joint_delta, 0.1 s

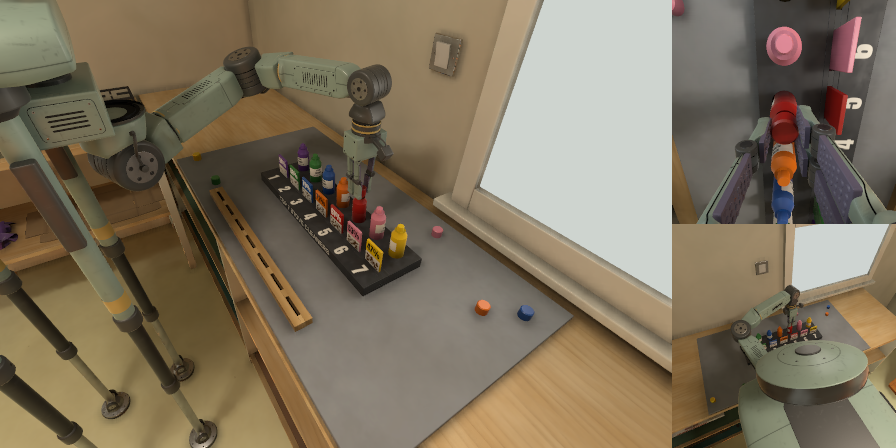R joints -23 107 83 96 72 95 16, 687 -229 140, 0 0 -100, -100 0 0, 25. Torso joints 619. Base. Camera 242 -784 606, 43 64 -64, 84 -54 2

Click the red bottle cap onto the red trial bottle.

R499493508506507492498492 B500500500
